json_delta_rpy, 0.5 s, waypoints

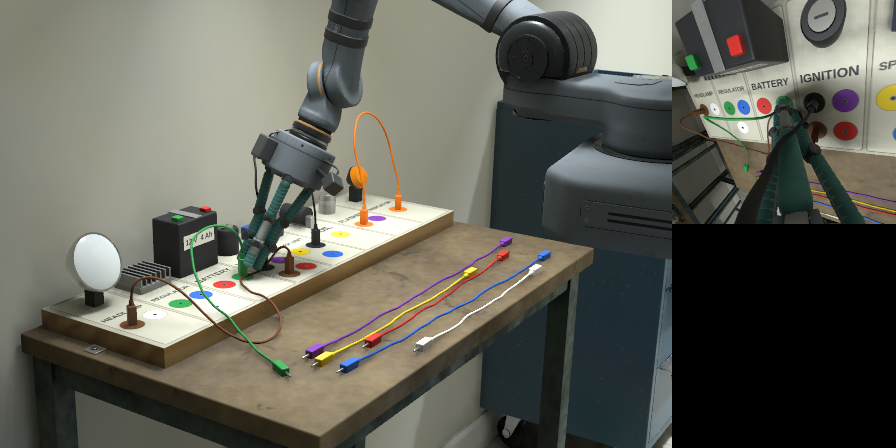R 639 29 58, 28 38 -88, 43 -87 -24, 14. Base. Camera -179 1340 585, 44 -85 -29, -89 -46 1

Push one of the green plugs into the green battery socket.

{"arm": {"position": {"x": -1.0, "y": 0.3, "z": -1.5}, "rotation": {"roll": -1.0, "pitch": 0.9, "yaw": 0.5}, "grip": 0.23}, "base": {"forward": 0.0, "left": -0.1, "turn_left": 0.0}}
